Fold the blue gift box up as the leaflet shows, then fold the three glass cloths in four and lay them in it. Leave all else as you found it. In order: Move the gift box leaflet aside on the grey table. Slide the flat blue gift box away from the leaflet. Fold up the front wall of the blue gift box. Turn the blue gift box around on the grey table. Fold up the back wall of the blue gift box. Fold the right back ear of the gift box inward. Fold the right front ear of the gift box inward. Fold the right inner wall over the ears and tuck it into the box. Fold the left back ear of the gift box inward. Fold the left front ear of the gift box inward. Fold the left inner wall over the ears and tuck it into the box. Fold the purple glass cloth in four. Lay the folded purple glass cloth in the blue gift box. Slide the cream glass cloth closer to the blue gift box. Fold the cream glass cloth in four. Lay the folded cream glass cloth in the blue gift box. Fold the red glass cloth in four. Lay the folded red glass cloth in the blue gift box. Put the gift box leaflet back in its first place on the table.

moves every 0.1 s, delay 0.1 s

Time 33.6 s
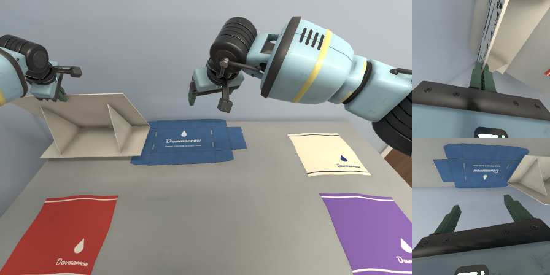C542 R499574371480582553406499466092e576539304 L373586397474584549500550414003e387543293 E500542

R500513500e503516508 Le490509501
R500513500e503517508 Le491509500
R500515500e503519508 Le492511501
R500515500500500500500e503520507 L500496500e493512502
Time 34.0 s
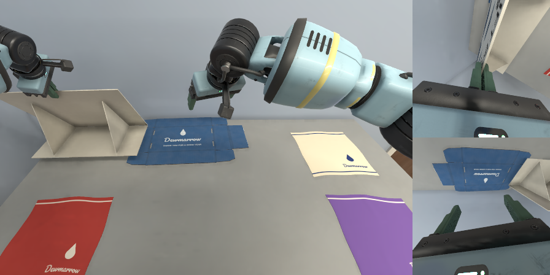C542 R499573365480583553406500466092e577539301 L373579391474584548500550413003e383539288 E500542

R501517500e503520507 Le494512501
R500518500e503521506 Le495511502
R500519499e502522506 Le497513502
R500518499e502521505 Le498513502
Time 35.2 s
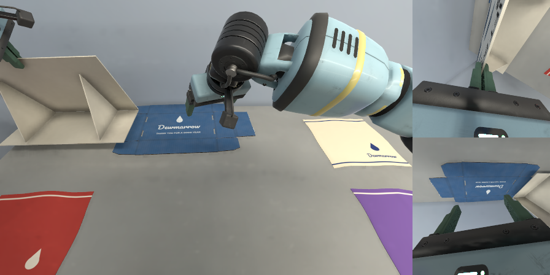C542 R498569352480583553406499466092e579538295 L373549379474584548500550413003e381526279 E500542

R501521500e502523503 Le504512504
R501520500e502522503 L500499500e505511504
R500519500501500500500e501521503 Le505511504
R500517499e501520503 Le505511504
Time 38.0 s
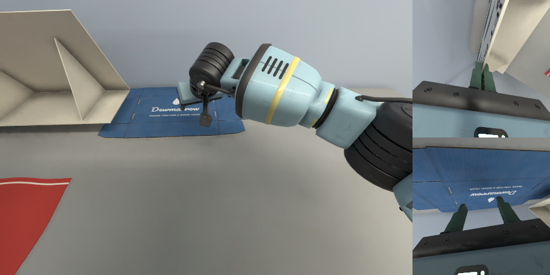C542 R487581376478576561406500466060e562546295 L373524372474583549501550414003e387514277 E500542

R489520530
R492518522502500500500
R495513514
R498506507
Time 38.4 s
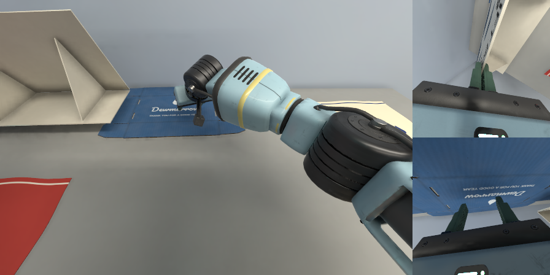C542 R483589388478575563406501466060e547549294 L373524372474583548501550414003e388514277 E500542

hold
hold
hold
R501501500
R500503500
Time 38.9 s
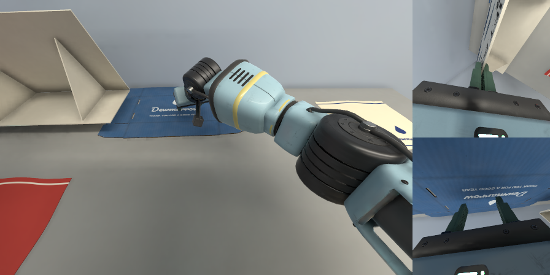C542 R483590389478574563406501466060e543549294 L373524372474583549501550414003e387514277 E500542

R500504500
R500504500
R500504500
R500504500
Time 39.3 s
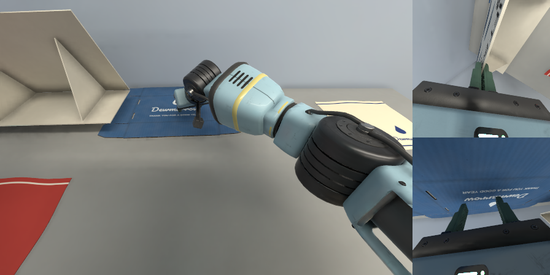C542 R483592389478574563406501466060e543550294 L373524372474583548501550414003e387514277 E500542

R500504500
R500504500
R500503500
R500503500499500501500
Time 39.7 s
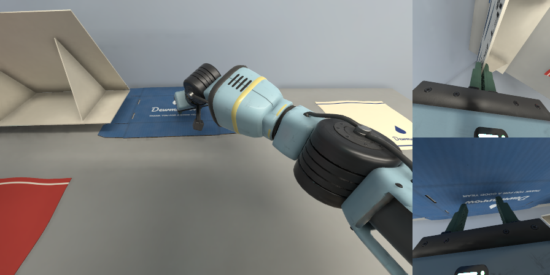C542 R483594389478574563406501466060e543551293 L373524372474583548501550414003e387514277 E500542

R500504500
R500504500500500500500
R500504500
R500504499
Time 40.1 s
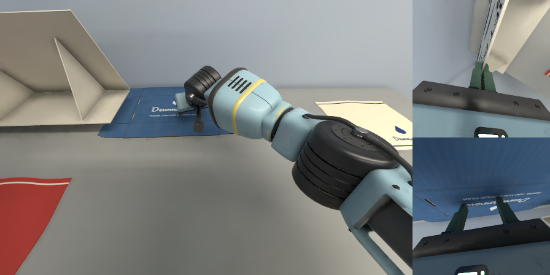C542 R483595389477574563406500466060e543552293 L373524372474583548501550414003e387514277 E500542

R500504499
R500500500
hold
hold
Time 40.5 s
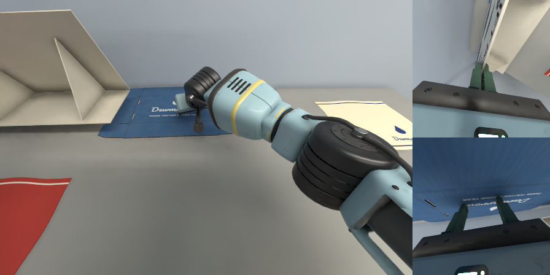C542 R483596389477574563406500466060e543552293 L373524372474583549501550414003e387514277 E500542

hold
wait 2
R501500498
R506501494499500500500
R512502490498500499500
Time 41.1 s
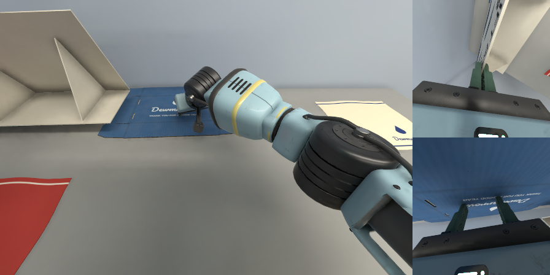C542 R483595388477574563406500466060e543552293 L373524372474583548501550414003e388514277 E500542

R517503485497500499500
R521503481496500499500
R523505480495500499500
R522507481495500499500
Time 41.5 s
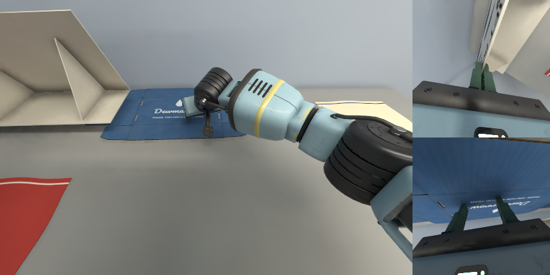C542 R491596382478577560406500466060e556553295 L373524372474583549501550414003e388514277 E500542

R522510481495501498500
R522512481495501498500
R523515481494501498500
R524517481493501498500
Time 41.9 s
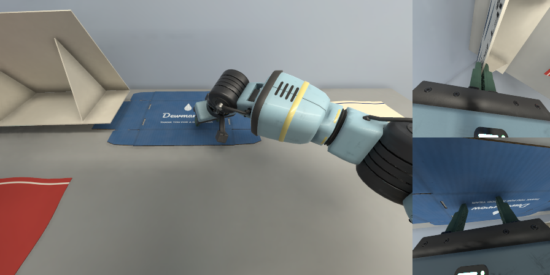C542 R499596374480580557406500466060e569553294 L373524372474583549501550414003e388515277 E500542

R525519480493501498500
R525521479493501498500
R524522476492501497500
R522523474491501497500
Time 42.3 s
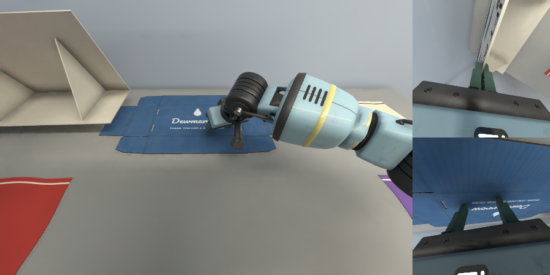C542 R508596366481582553406500466060e580553292 L373524372474583549501551414003e388515278 E500542

R519525471490501497500
R516526468490501496500
R512526466489501496500
R509526465489500496500
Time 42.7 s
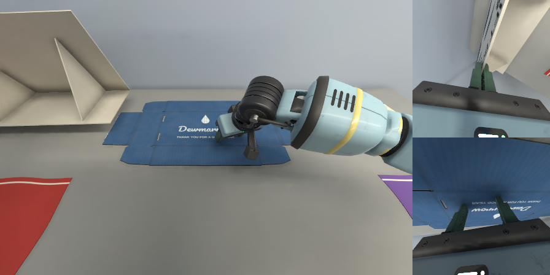C542 R514596355483586549406500467060e589552290 L373524372474583549501551414003e388515278 E500542

R507526463489500496500
R506526462489500496500
R506525462488500496500
R506525461488500496500
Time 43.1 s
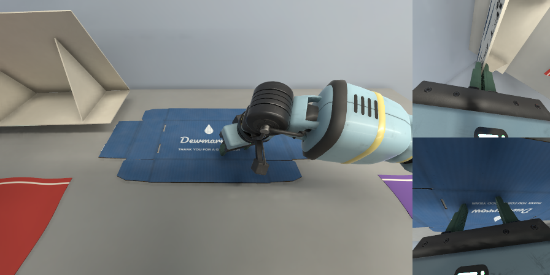C542 R516596341486590542405500468060e594551287 L373524372474583549501551414003e388515278 E500542

R506524461489500497500
R506522461489500497500
R506521461489500497500
R505520461490499497500
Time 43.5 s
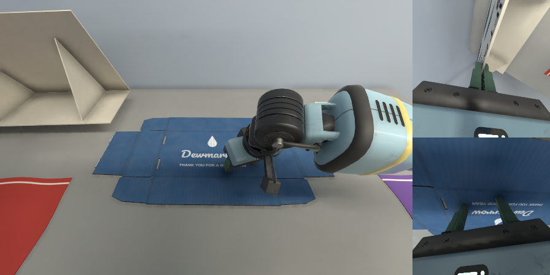C542 R518596327489593534405500468060e598551286 L373524372474583549501550414003e388515277 E500542

R504519461490500497500
R503517462490500497500
R503516462491499497500
R502515462491499498500
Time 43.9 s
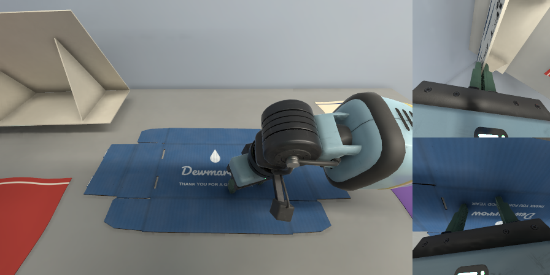C542 R520596312491596527405500468060e600550284 L373524372474583549501550414003e388514277 E500542

R502514462492500498500
R501513463492500498500
R501512464492500498500
R501510464492500498500
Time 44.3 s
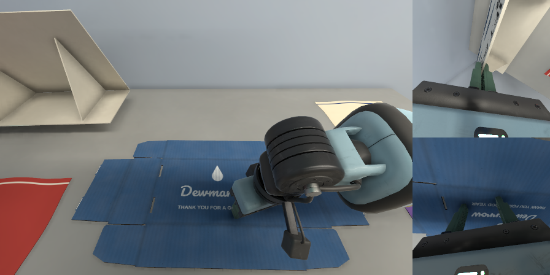C542 R520596297494598520405500469060e601551284 L373524372474583549501550414003e388514277 E500542

R501509463493499498500
R501508464494499498500
R501508465494500498500
R501507467494500499500
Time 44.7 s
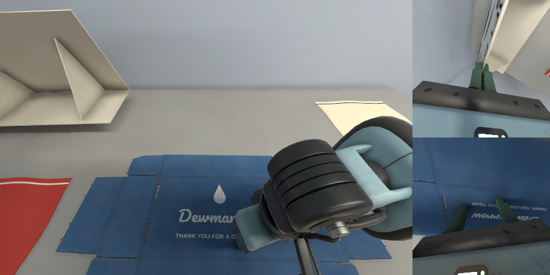C542 R521596283496599513405500469060e599551285 L373524372474583549501550414003e388514277 E500542

R501506474495500499500
R500505481496499499500
R500505489
hold
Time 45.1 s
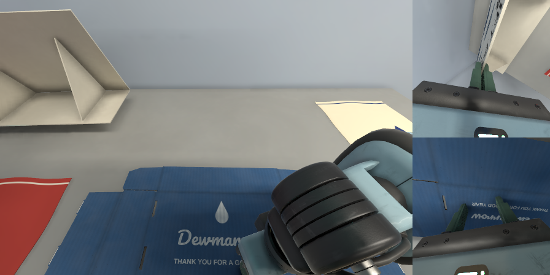C542 R521596274498600508405500469060e597552285 L373524372474583549501550414003e388514277 E500542

hold
R499505499499500500500
hold
L500503500
L500510500
L500514500
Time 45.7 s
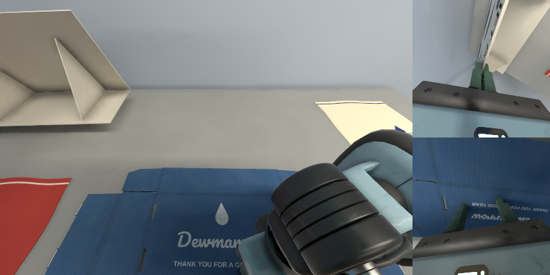C542 R521596273498600507405500469060e597552286 L373525372474583549501550414003e387515277 E500542

L501515500
L501514499
L500514499500500500500
L500510500
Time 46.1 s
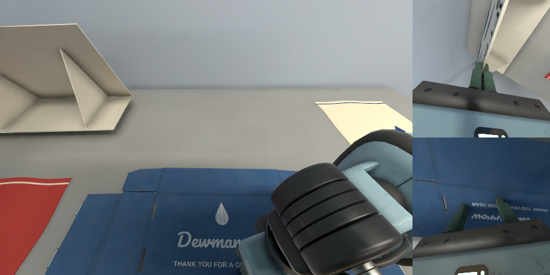C542 R521596273498600507405500469060e597552286 L373532372474583549501550414003e383519276 E500542

hold
hold
hold
hold
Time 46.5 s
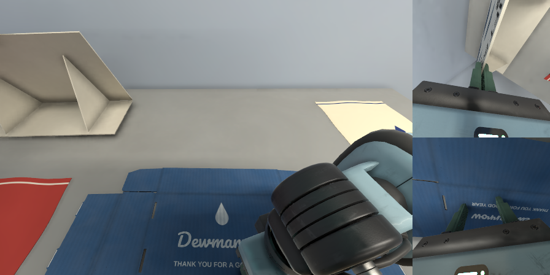C542 R521596273498600507405500469060e597552286 L373534372474584548500550413003e382521275 E500542

hold
L501501500
L501502501
L500503501
L500503500
R500500500500500500500 L500499500
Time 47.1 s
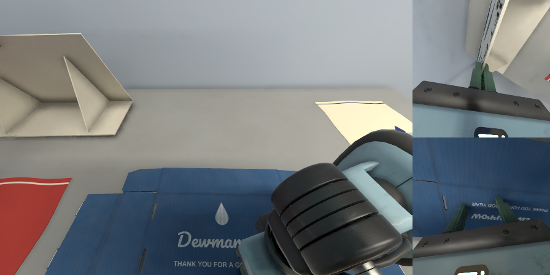C542 R521596273498600507405500469060e597552286 L373535372473583548500550414003e382521275 E500542

hold
hold
hold
hold
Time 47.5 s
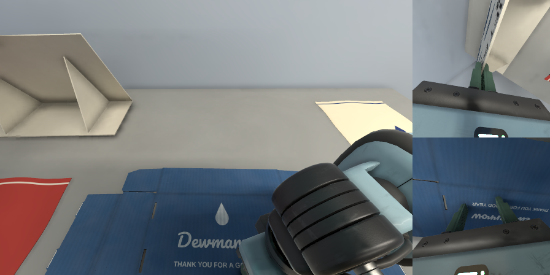C542 R521596273498600507405500469060e597552286 L373535372474583548500550413003e382521275 E500542

hold
L500501500
L500502500
L500502500
L500502500
L499502500
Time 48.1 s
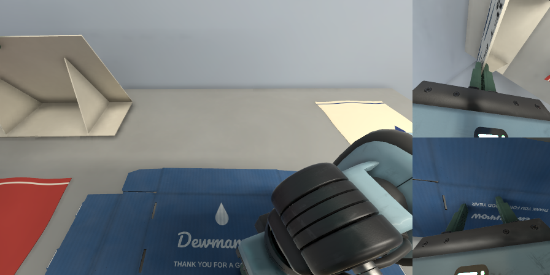C542 R521596273498600507405500469060e597552286 L373535372473583548500550414003e381521275 E500542

hold
hold
hold
L500501500500500499540
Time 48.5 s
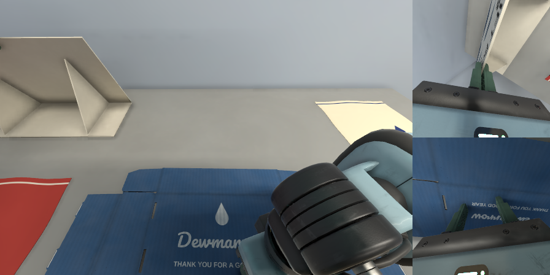C542 R521596273498600507405500469060e597552286 L373536372473583548500550414003e381522275 E500542

L500501500500500499540
L500501500500500499537
hold
hold
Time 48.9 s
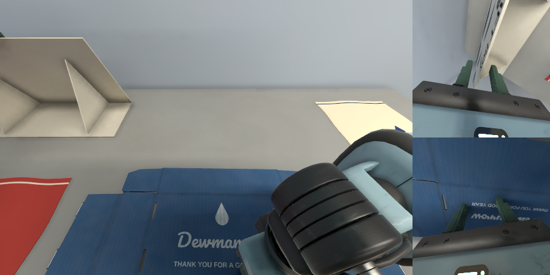C542 R521596273498600507405500469060e597552286 L373536372474583548500550413043e381522275 E500542

hold
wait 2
R500498500 L503491495
R500496500500500500504 L506481489500501500506
R500494500 L510471483499502500500
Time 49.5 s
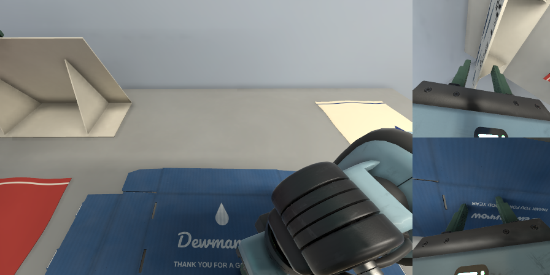C542 R521596273498600507405500469060e597552285 L374534370474584548500550413045e381521275 E500542

R500493500 L513469479497504500505
R500492500 L516477478495509501500
R500492501500500500505 L517489478493514501504
R500493503500501500500 L515499480492516500500
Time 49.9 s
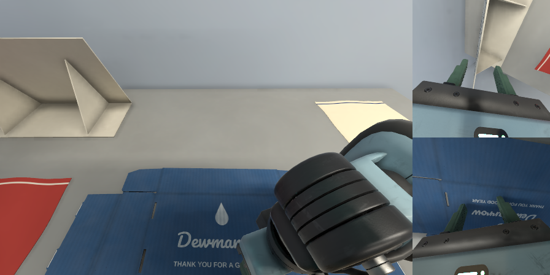C542 R521593273498600507405500469069e597550286 L380523362478586546491545411059e380516272 E500542

R501494506 L514503482491517500505
R501495507499502500500 L514504482491516501500e496498495
R501496507499502500505 L515503482492516501504e496497495
R501496506 L514503482492516500500
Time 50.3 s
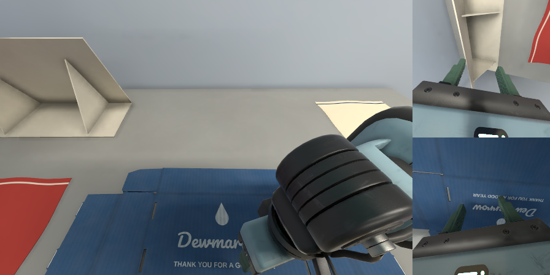C542 R521590276498600506404500471074e597548286 L386524353487591539468534411068e377516269 E500542

R500495507500501500500 L513504482491516500505
R500496507500502500500 L513504483491516500500
R501497507500502500504 L513503483492516500504
R501497508500502500500 L513503482492516501500
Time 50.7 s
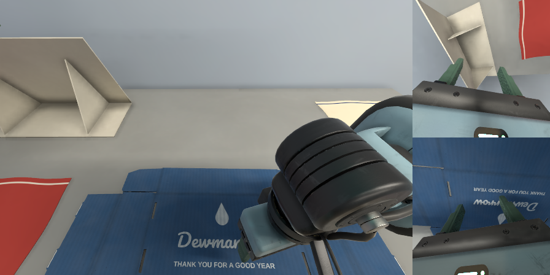C542 R522588279498600506404500473078e598547285 L392525345496596529447522418077e376516268 E500542

R501497508499502500500 L514504482492516501504
R501498507499502500500 L515506483493517501500
R501499508500502500504 L516508484494517501503
R500499508500502500500 L516510486496517501500
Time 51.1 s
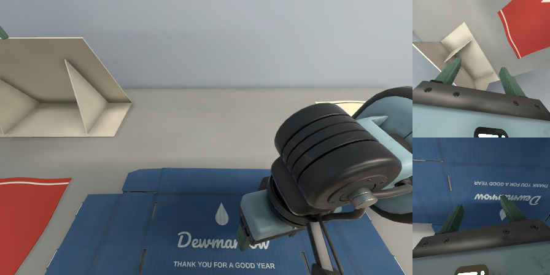C542 R522587282498600505403499476082e598547285 L398527338500598519428513432084e376517268 E500542

R500498508 L517512487497518501503e495504497
R501498508499502499500 L518513487497518502500e495502495
R501499508500502499504 L518513487498518502504e496502497
R501499508500502500500 L518513488498518501500e496504497
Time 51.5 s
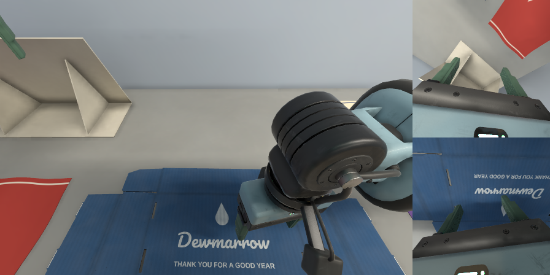C542 R522587286499600505402500479086e599546285 L406533332502599514412508454091e374519267 E500542

R501499508 L518513488498517501503
R501499507499502500500 L518513488498517501500
R501498507 L517512489498517501500e499502500
R500499505500501500500 L510507493499510501500
